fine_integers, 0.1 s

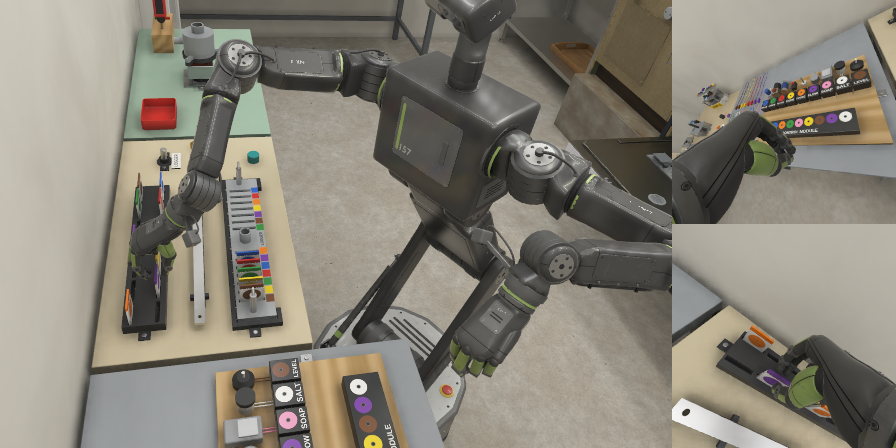R 630 -217 75, -1 0 -100, 87 -49 -1, 18, tips 15 30 124, 24 63 125, 6 63 126, -10 40 66, -21 39 60. L 383 363 206, 1 0 -100, -100 0 -1, 0, tips 15 -42 124, 24 -50 125, 6 -50 125, -10 -42 60, -22 -40 55. Base. Camera 920 558 947, -53 -51 -67, -75 66 9
62953,-21698,7451,-27118,-15779,74,1764,1531,3031,12410,2352,6264,12507,610,6326,12555,-953,3983,6599,-2127,3871,5993,38258,36327,20604,-22177,22202,-110,0,1488,-4191,12410,2420,-5002,12526,577,-4993,12499,-976,-4154,6035,-2160,-4033,5471,0,0,0

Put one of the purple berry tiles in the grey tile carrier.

62895,-21650,7345,-27134,-15727,32,1771,1535,3008,12414,2350,6269,12506,608,6331,12552,-956,3974,6596,-2107,3867,5992,38227,36366,20586,-22172,22202,-113,0,1489,-4369,12279,2323,-4905,12520,563,-4883,12446,-982,-4164,6039,-2128,-4028,5479,-6,7,-1
